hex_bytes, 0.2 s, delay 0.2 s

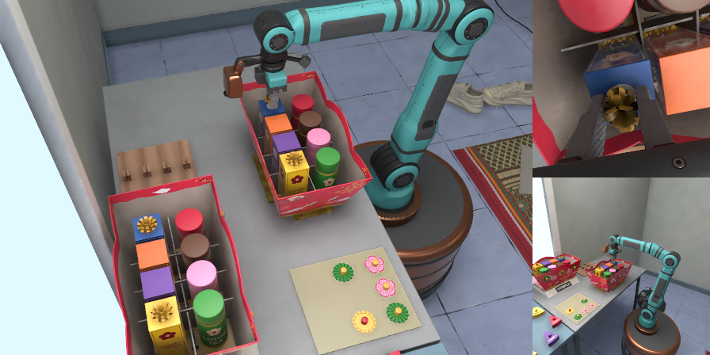R 21 1001 1105, 0 100 0, 27 0 -96, 28. Base. Camera 1188, 0 77 64, 100 -1 0

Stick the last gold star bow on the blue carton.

80080080080080080098F800800800
